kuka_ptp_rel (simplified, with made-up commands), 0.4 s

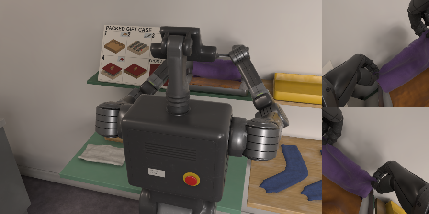R joints 67 10 -36 74 9 -64 29, 721 -96 1213, 55 0 -83, 83 10 55, 0, tips 16 41 123, 20 55 125, 4 53 124, -12 49 121, -27 51 109. L joints 67 11 -37 74 10 -63 28, 723 95 1213, 55 0 -83, -83 11 -55, 0, tips 15 -44 122, 21 -57 125, 4 -56 124, -13 -53 121, -28 -55 109. Torso joints 392. Base. Camera -716 -196 1788, 82 28 -50, 30 -95 -5

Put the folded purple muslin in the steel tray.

R: PTP_REL {A1 -0.41, A2 0.12, A3 -0.04, A4 0.40, A5 0.03, A6 -0.40, A7 -0.03}
L: PTP_REL {A1 -0.56, A2 0.19, A3 0.05, A4 0.57, A5 -0.04, A6 -0.17, A7 0.15}
